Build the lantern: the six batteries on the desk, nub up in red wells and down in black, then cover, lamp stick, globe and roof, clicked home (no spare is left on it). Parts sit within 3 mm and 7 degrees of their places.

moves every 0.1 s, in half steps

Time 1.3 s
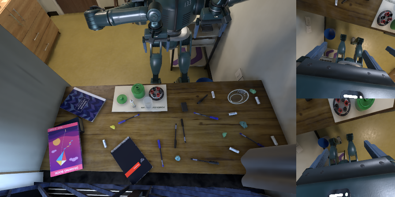C564 R504645395500600500400500504110e431601411 L568626396499600499400499504110e640586416

hold
B501499499
B503495496
B507490491
B511485486
B515481482
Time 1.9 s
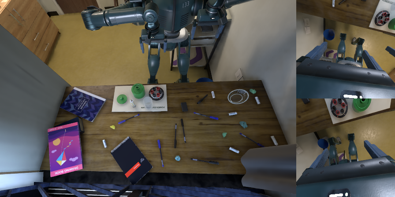C564 R498645394500600500400500507110e426601411 L563626393499600499400499506110e635586411

B517477478
B520472474
B522469471
B524466469
B526463466
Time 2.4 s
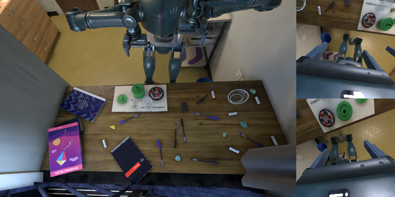C564 R478645389500600500401500515110e405601412 L543626382499600499401499514110e613586393

B527461464
B528460463
B528460463
B528460463
B528461464
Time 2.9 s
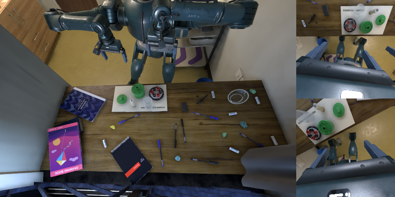C564 R442645384500600500404500529110e376601418 L505626368499600500404499528110e579586370

B527462465
B526464467
B524466469
B522470472
B519473475
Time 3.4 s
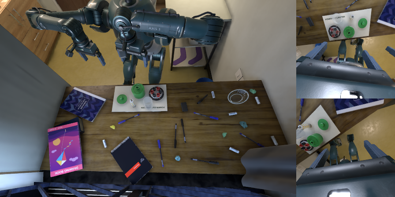C564 R413645384500600500408500540110e351601425 L473626361499600500408499539110e547586354

B516477479
B513482483
B510487487
B506492491
B503496496
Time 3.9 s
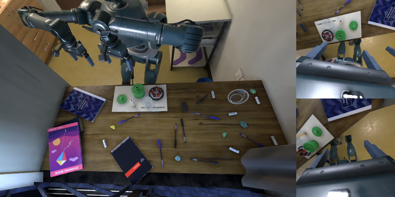C564 R399645385500600500411500545110e339601430 L458626359499600500410499545110e531586348

hold
hold
hold
hold
R493504504500504500500 L497504495498498501460
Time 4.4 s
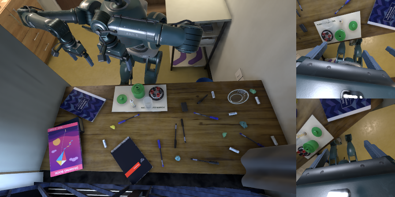C564 R398645385500600500411500545110e339601430 L458626359499600500411499545110e531586348

R485508510500510500500 L491512484498496501460
R463518524500522500500 L479530466495490503460
R441528539500534500500 L469548446490482503460
R424536548500542500500 L458564427487476505460
R418538554500546500500 L452572415485472506460e466518480
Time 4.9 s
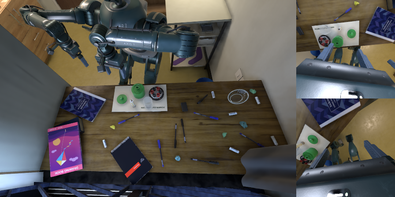C564 R387651393500600500423500564110e332606443 L452635348497600493406500534069e527589345

R416540555500548500500 L448578408482470505466e457518480
R416540555500550500500 L447580406481470503500e450520479
R421536552500546500500 L449580405481470503500e443524479
R431532544501540502500 L448580403481470503500e437526480
R453522530501528502500 L449580405480470502500e429530482
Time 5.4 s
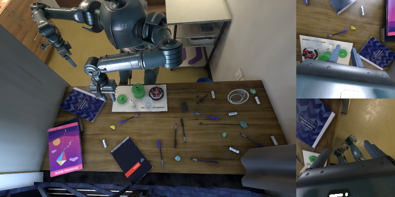C564 R367660406500600500456500590110e329616470 L438656324498598478400500508035e514595339

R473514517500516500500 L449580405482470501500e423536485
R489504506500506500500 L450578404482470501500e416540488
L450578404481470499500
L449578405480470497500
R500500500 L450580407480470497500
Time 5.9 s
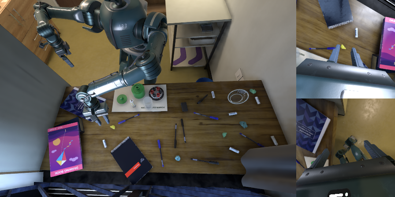C564 R363662408500600500462500593110e329618474 L427674302507594465401501483035e492607336

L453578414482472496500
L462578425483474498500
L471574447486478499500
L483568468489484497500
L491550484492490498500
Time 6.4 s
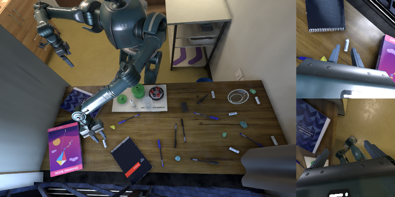C564 R363662408500600500462500593110e329618474 L417696283520588456408501460035e469627342

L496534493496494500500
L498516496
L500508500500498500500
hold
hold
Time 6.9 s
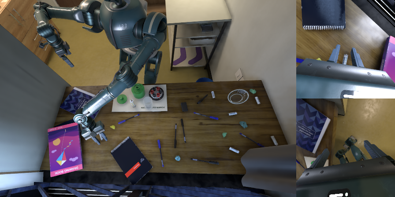C564 R363662408500600500462500593110e329618474 L417701282522587455410500457035e466632344

hold
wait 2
L495500507e495492503
L488500516
L478498530500502500500
L471498543
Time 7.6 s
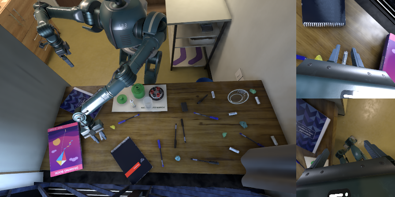C564 R363662408500600500462500593110e329618474 L415701285521587455410500457035e465630345

L471498543
L478500535
L489502517
L495500507
hold
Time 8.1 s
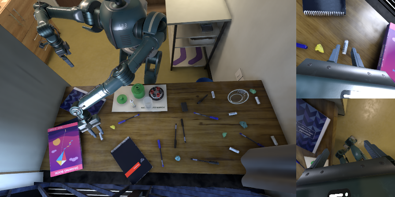C564 R363662408500600500462500593110e329618474 L410700292521587455410500457035e463629346

hold
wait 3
L500504500
L502508499
L502510499
L502512499
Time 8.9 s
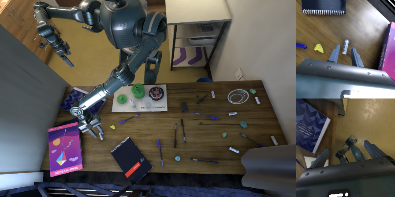C564 R363662408500600500462500593110e329618474 L410701292521587455409500457035e463630346

L500512500
L500512500
L499510498497500499500
L500512500
L500512500
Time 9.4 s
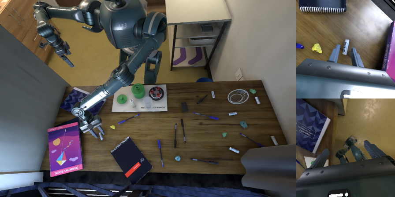C564 R363662408500600500462500593110e329618474 L410705292522586454410500457035e462632347

L502512499
L500510500
L500508500
L500508500
L500508500
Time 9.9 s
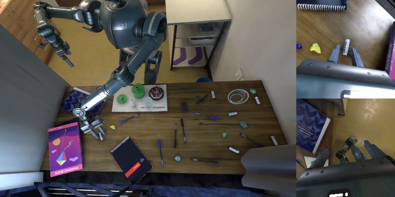C564 R363662409500600500462500593110e329618474 L410707292522586454410500457034e462634348

L500500500
hold
hold
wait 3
L500500500500500500465
hold
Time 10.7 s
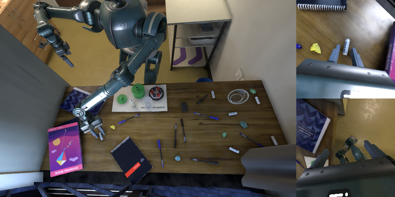C564 R363662408500600500462500593110e329618474 L410707292522586454410500457035e462634348

hold
hold
hold
hold
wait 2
L502496499
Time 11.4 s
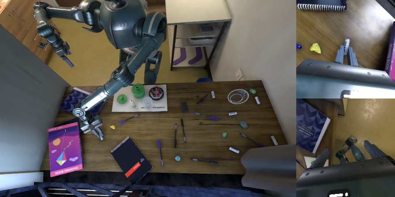C564 R363662408500600500462500593110e329618474 L410707292522586454409500457013e462634348

L502490499
L500474500504500503500
L502458504506500503500
L514438509513498507500
L527424517521494509500
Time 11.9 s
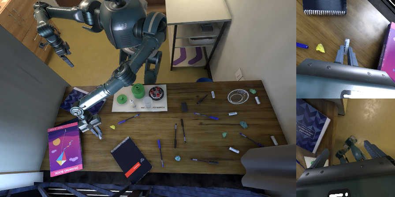C564 R363662408500600500462500593110e329618474 L411699293519589458410500457013e466628344

L547414524528492514500e582430458
L564414534534492516500e603430460
L581422540537492519500
L591434546540492519500
L601456552540492519500
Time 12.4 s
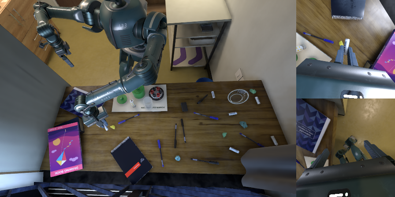C564 R363662408500600500462500593110e329618474 L428678302507599486413499451013e494613335

L609474555538492520500
L615490558538492520500e651510505
L618496559539492522500e649516519
L618498559539490522500
L618498559537490523500
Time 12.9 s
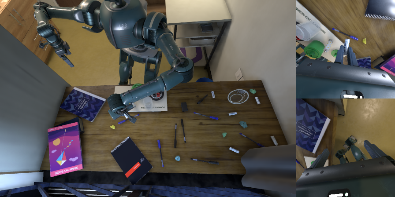C564 R363662408500600500462500593110e329618474 L457674316487598518416499445013e532615337

L618498559537492523500
L618498559538492525500
L617496557537492526500
L619498556537492526500
L616504555537492526500
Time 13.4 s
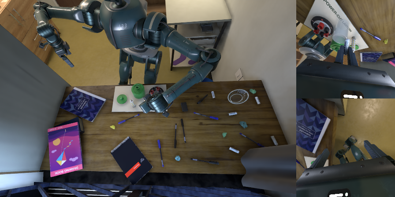C564 R363662408500600500462500593110e329618474 L487673331464582544421499439013e563624356

L613514553535492527500
L605526552532492526500
L593534550531492524500
L565542544527494520500
L535542536520496516500
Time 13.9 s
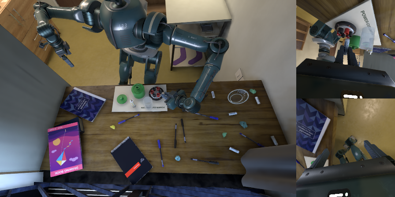C564 R363662408500600500462500593110e329618474 L512680344445557561426499433013e576627373

L511536528513498511500
L501524518507498505500
L496514509
L497506504501500502500
hold
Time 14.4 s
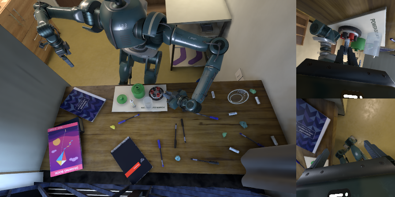C564 R363662408500600500462500593110e329618474 L513686348441550564426499432013e576627374

L500500500500500500500
hold
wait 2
L496498502
L490498507
L478500519
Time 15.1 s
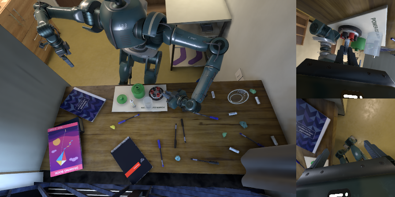C564 R363662408500600500462500593110e329618474 L512686349441550564426499432013e576627374

L467502531499500498500
L458500541
L455500543
L458504543
L461506542
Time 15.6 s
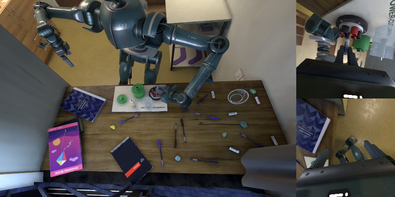C564 R363662408500600500462500593110e329618474 L501686358442551564426500432013e577627376

L467506536
L474508528
L485506515
L494504506
L498500501
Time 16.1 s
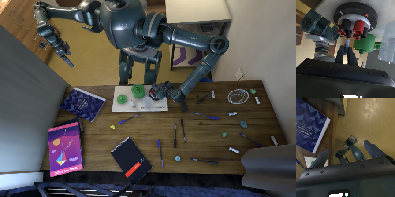C564 R363662408500600500462500593110e329618474 L496688364441550563427500432013e577627376

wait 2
L500500500
hold
L501504502
L501508502
L500512500
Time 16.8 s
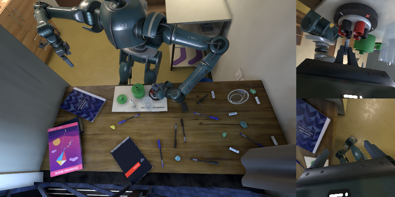C564 R363662408500600500462500593110e329618474 L496689364441550563426500432013e577627375

L500512500
L500512500
L500512500
L500512500
L500512500
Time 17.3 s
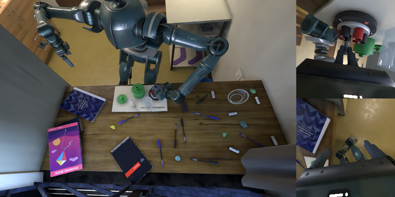C564 R363662408500600500462500593110e329618474 L496692364441550563426500432013e576628374

L500512500
L500512500
L500510500
L500508500
L500506500499500498500
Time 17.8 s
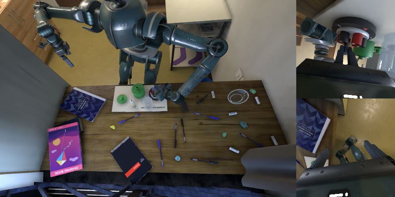C564 R363662409500600500462500593110e329618474 L496694364441550564426500432013e576628373

hold
hold
L500500500500500500500
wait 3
L500500500500500500510
L500500500500500500508
hold
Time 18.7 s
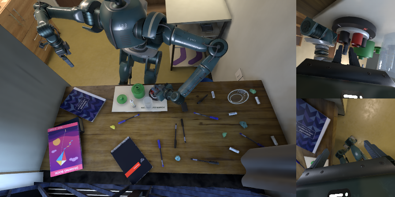C564 R363662408500600500462500593110e329618474 L496694364442550564426500432021e576628373

hold
hold
L501502497
L504502495
L510494490498500496500
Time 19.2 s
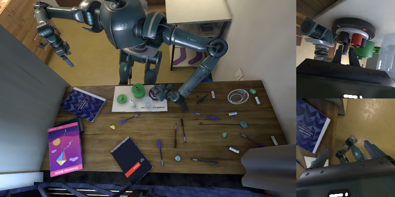C564 R363662408500600500462500593110e329618474 L496694364442550564426500432021e576628373

L517480484494502494500
L530466479488508491500
L543462479481512485500
L567470482473516480500
L592484489468520474514
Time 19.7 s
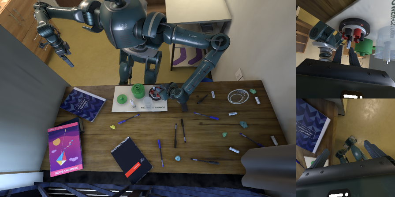C564 R363662408500600500462500593110e329618474 L506687359452564560421499438021e579626379

L613500494461524471500
L622510495455526472500
L629514494453528473500e523490592
L630514493453528476500e517492600
L630514493452528478500e511492612
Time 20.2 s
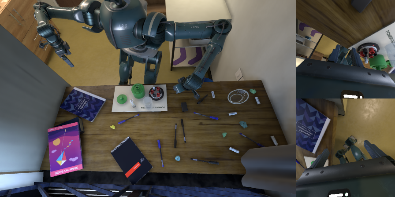C564 R363662408500600500462500593110e329618474 L537689358483592536410500457035e585623401

L629514491450528479500e503486619
L628514492449526482500e492492625
L626508489449526485500e483496625
L626510489448526487500e473514623
L623508488446526488500
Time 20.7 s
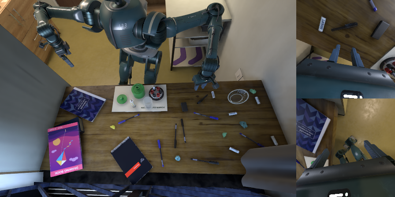C564 R363662408500600500462500593110e329618474 L570692355501600493402499479035e582622432

L606512490451524493500e467516586
L585518493457522496500e477454549
L566526492462520498500e488426511
L549534494469514497500e496454500
L527538495477510499500e500496500
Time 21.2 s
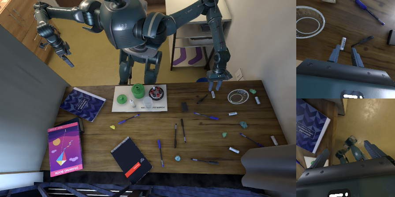C564 R363662408500600500462500593110e329618474 L592697354501590457400500498035e577615444

L512534496484506500500e502508499
L502524499491504500500e503504496
L500512500e502492495
Le502490492
hold
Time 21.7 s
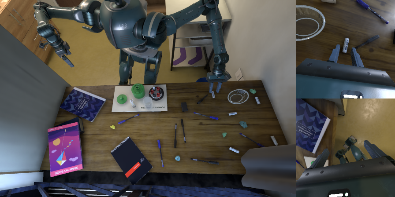C564 R363662409500600500462500593110e329618474 L593703353499587450400500501035e577615443

hold
hold
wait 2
L500504500e501496497
L500508500e502492492
L499516503e504490486
